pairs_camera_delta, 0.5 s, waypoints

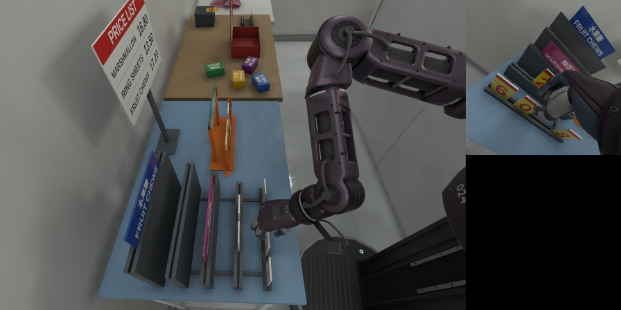R 86 180 520, 2 60 80, -100 -1 3, 20, tips 12 23 104, 20 56 105, 5 56 105, -8 34 55, -18 33 50. Base. Camera 1482, -2 -60 -80

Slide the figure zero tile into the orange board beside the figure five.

position x=-2 y=+17 z=+21 rotation rx=-0.1 ry=+0.4 rz=-0.3 grip=-7 thumb thumb_x=+1 thumb_y=+4 thumb_z=-1 index index_x=+0 index_y=-2 index_z=+0 middle middle_x=+0 middle_y=-4 middle_z=-1 ring ring_x=+0 ring_y=+0 ring_z=-1 little little_x=-1 little_y=+0 little_z=-1 | base forward=+0 left=+0 turn_left=+0.0
